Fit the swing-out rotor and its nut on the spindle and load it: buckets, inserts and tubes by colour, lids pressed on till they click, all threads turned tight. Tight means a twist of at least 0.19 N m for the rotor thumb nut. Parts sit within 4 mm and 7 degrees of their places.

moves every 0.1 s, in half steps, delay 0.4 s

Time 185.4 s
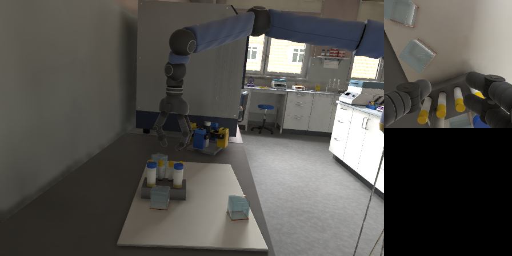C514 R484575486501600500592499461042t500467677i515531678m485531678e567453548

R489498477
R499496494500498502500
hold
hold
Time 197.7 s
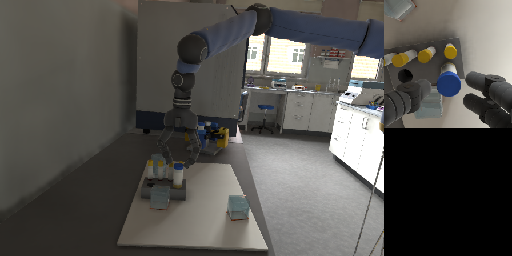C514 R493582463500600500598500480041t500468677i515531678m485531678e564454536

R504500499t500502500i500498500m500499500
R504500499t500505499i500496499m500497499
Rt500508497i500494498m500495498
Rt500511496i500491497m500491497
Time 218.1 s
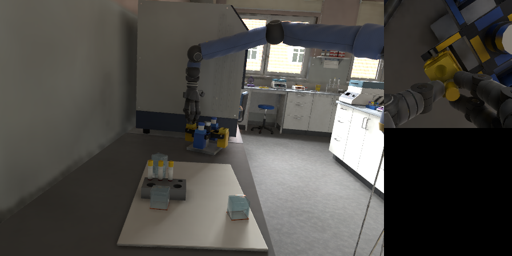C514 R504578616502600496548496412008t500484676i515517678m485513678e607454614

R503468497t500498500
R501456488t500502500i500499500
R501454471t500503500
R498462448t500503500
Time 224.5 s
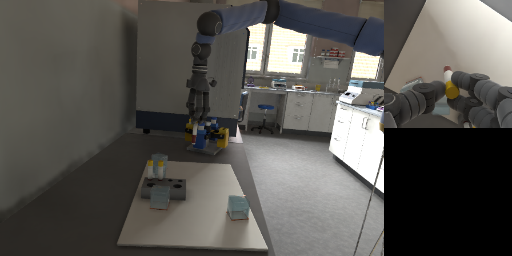C514 R509555518499600500547500412000t500488675i515512677m485509677e586435583

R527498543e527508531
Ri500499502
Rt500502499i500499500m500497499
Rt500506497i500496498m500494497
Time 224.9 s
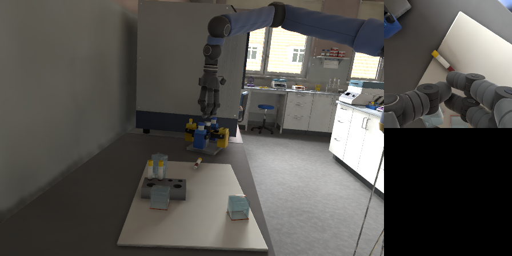C514 R521554542499600500547500412000t500493674i515507676m485506676e602435604

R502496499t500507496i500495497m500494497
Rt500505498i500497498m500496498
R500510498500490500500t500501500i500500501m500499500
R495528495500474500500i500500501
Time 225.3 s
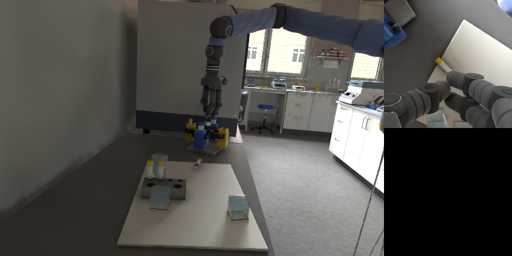C514 R522554545500600500547500412000t500492676i515507678m485506678e605435608

R488556491500456500500
R482582488500438500500e468532478
R482600489500432502500t500498500i500502500m500501500e463536473
R482606489500432502500t500490501i500510500m500510500
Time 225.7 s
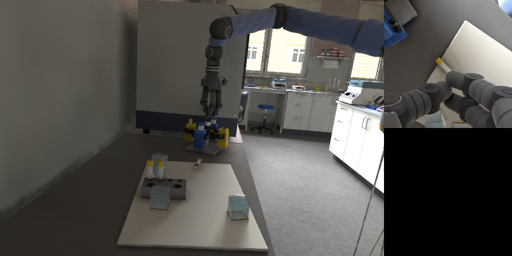C514 R522557545500600500554500416000t500493676i515507678m485506678e604436607

R485604492501440502500t500483501i500516500m500517500e467568482
R489598493501450502500t500484500i500516500m500517500e472578487
R495580497500468502500t500490500e481560491
R497552497499486504500e489546495
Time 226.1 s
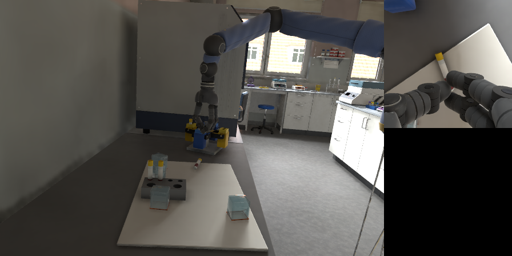C514 R518575543501600500584499445000t500492676i515508678m485506678e598441602

R501526496500494502500e496536501
R502508499t500499500
hold
R502496499
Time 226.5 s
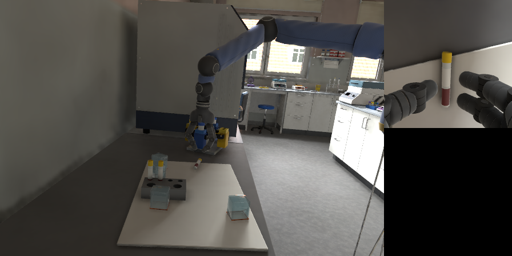C514 R515596542500600500597500474027t500474677i515524678m485524678e592455598

hold
R503518505
R502546517500502502500
R502554517
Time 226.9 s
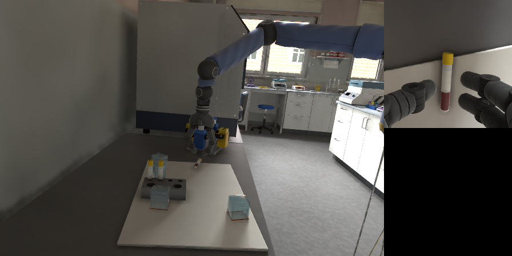C514 R515597542500600500597500475028t500474677i515525678m485525678e592457599

R502540507
R502520499
hold
hold
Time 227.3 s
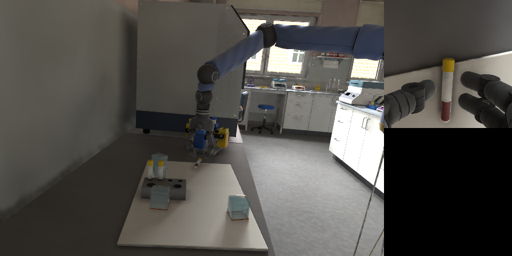C514 R516605545500600500597500474029t500474677i515525678m485525678e592462599

hold
hold
hold
hold
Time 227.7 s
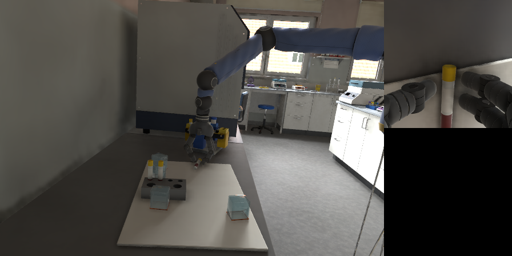C514 R516608545500600500597500474029t500474677i515525678m485525678e592464599

R500498498
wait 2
R502496499
R504498499500498500500
R504500499
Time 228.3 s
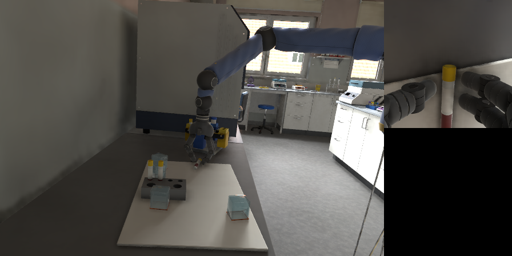C514 R515608545499600500597500474029t500474677i515525678m485525678e592464599

R504502499
R502502499
R502502499
hold
R502496499
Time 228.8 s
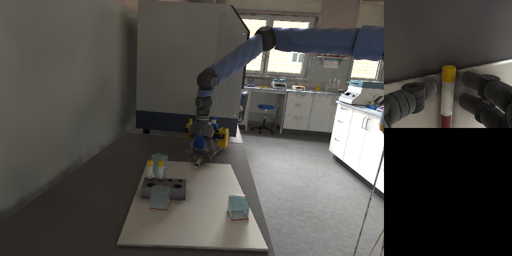C514 R516609545500600500597500475029t500474677i515525678m485525678e592464599

hold
hold
hold
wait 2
Rt500505500i500496500m500496500
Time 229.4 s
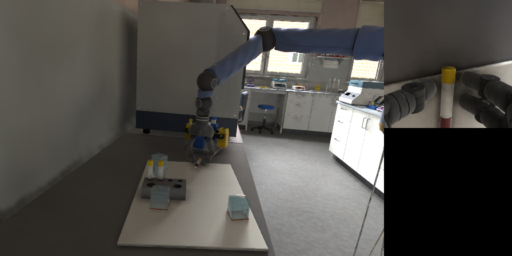C514 R516609545500600500597500475029t500474677i515525678m485525678e592465599

hold
R502494499t500505500i500496500m500496500
Rt500505500i500496500m500496500
Rt500505500i500496500m500496500
Rt500505500i500496500m500496500
Rt500505500i500496500m500496500
Rt500501500i500496500m500496500
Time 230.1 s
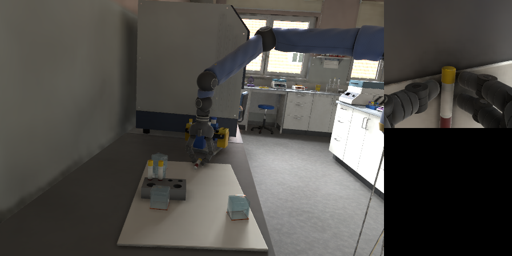C514 R516609546500600500597500475021t500478676i515521678m485521678e592465599

Rt500502499i500499500m500499500
Rt500506497i500497498m500497498
R500498498t500510496i500495498m500495498
Rt500510496i500493497m500494497
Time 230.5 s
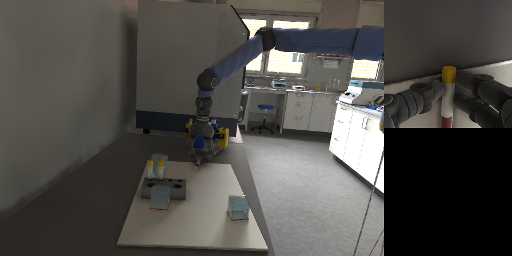C514 R516609546500600500597500475012t500483677i515518678m485517678e592465599

Rm500493498
hold
hold
hold
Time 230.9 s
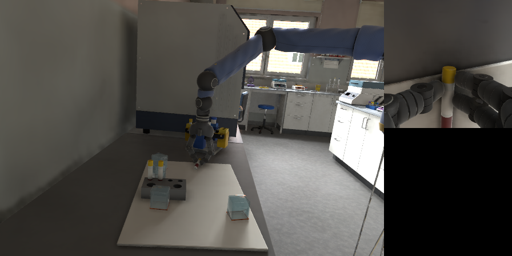C514 R516609546500600500597500475009t500485676i515517678m485517678e592465599

Rt500504499i500496499m500497499e501524502
Re504538507
Re506542508
Re508550510
Re512566517
Re518582521
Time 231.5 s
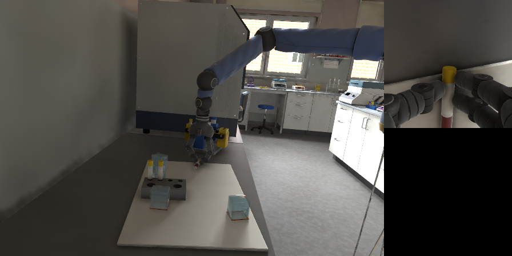C514 R516609545500600500597500475009t500485676i515517678m485516678e592467600

R502490499e521584526
R502466499e524576530
R505446503500498498500m500497499e520530521
R501428494500494500500t500503499i500498500
R501424480502486500500t500503499i500498500m500498500
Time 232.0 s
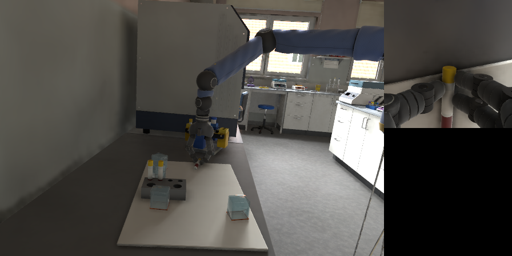C514 R516609545500600500597500475009t500485676i515517678m485516678e592467600

R498438473502478500500t500501501i500498501m500498501
R501468480500482498500t500501502i500498501
Rt500501502i500497501m500497501
Rt500502501i500496501m500496501
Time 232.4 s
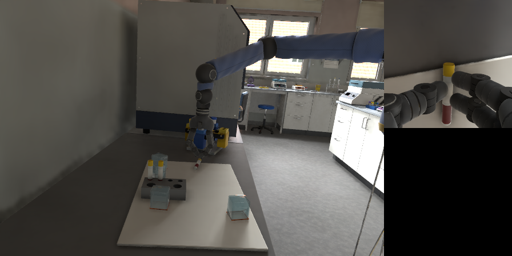C514 R516597545500600500598500478001t500489675i515513677m485513677e597471605

Rt500493500i500504500m500503500
R504502501500502500500t500484500i500513500m500513500
R504510501500504500500t500484500i500515500m500515500
R501516502500506498500m500511500
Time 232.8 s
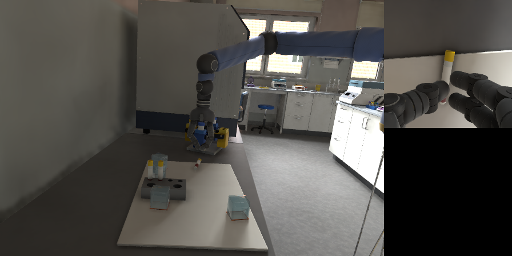C514 R515592542500600500599500488000t500491677i515511678m485511678e596469604

R501516504500506498500i500505500
R501516504500504498500
R503516505500504498500
R503516503499506498500
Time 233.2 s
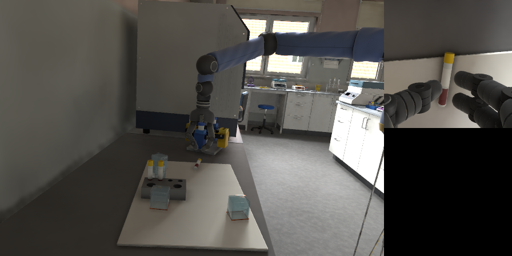C514 R516594543501600500599499486022t500477677i515522678m485522678e595470604

R503516503499506498500
R501514504500506498500
R501516504
R502518500500502500500
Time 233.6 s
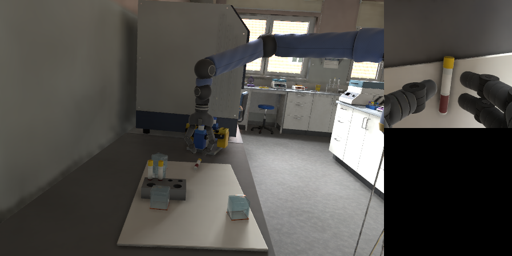C514 R516598544503600500598497482027t500474677i515524678m485524678e595473603

R502522499
R502522499
R502522499
R502516499
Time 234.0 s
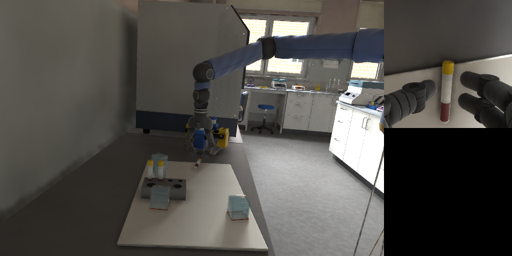C514 R515602545504600499598496479027t500474677i515524678m485524678e594475603

R502512499
hold
hold
hold
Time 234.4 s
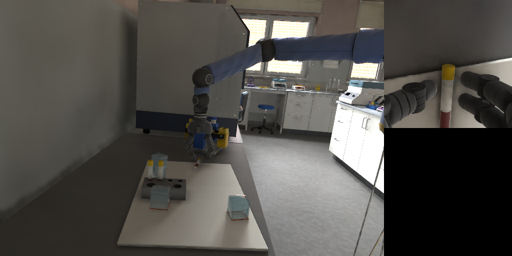C514 R516607545504600499598496479027t500474677i515524678m485524678e594478602

hold
hold
R502498499
hold
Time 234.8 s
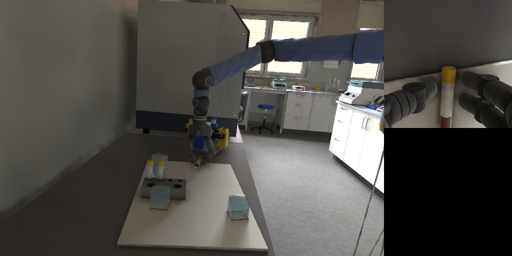C514 R516609545504600499598496479027t500474677i515524678m485524678e594479602

R502500499
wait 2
R503500497
hold
Rt500499500
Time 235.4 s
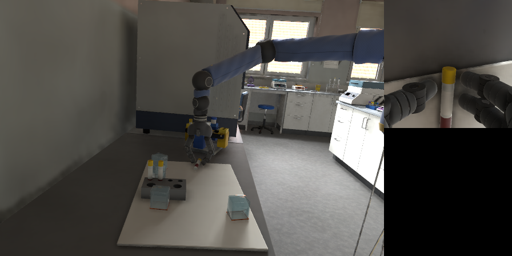C514 R515609545504600499598496479027t500475676i515524678m485524678e594479602

hold
hold
R502500499501500502500
R504500499502500507500
R504500499502500509500
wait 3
Rt500505500i500496500m500496500
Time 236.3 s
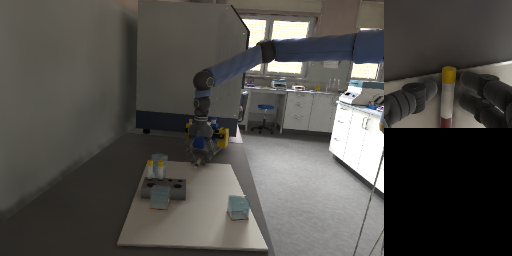C514 R516610545501600500598500478027t500474676i515524678m485524678e595479604

hold
Ri500496500m500496500
R500498498t500505500i500496500m500496500
Ri500496500m500496500
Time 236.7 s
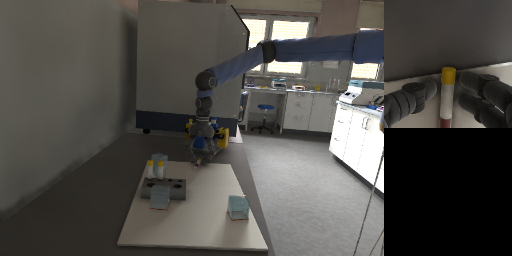C514 R516610545500600500598501478027t500474676i515524678m485524678e595479604

Rt500504500i500496500m500496500
Rt500505500i500496500m500496500
R503500497t500499500i500499500m500496500
Rt500502499m500499499
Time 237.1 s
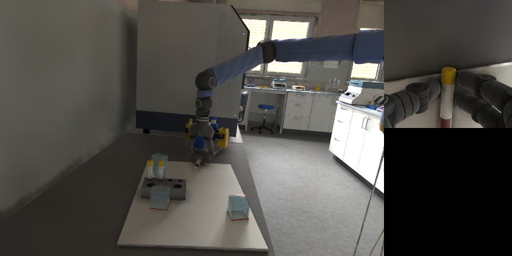C514 R516610545500600500598501478018t500479676i515520678m485520678e595479604

Rt500505498i500497499m500497499
R500498498m500498499
hold
Rm500497499
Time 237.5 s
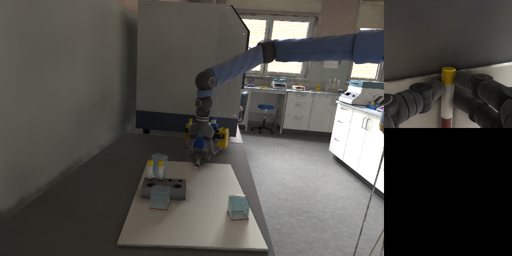C514 R516609545499600501598501478012t500482677i515517678m485517678e596479604

hold
hold
R502494499
R502492499
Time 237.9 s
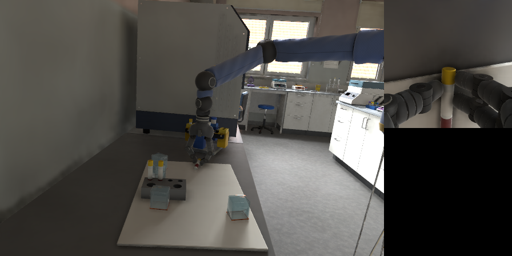C514 R516610545499600501598501478012t500483676i515517678m485517678e595479604

R502488499
R503484497
R503480497
R502480499
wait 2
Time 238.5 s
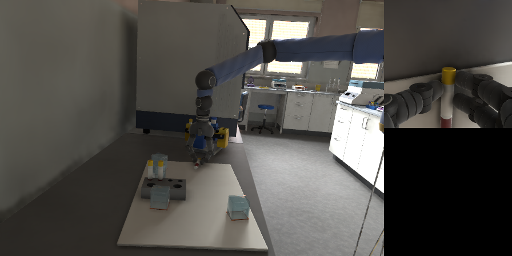C514 R516608545499600500598501478012t500483676i515517678m485517678e596479604

hold
R501472494500498500500
R500448490500492500500
R499436479500482500500
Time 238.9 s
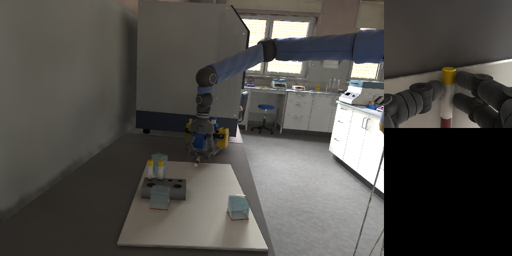C514 R516606545499600500598501478012t500483676i515517678m485517678e596477605

R500436467500470500500
R498444450500452500500
R493454437500438500500e469468460
R491470426502430499500e460470451
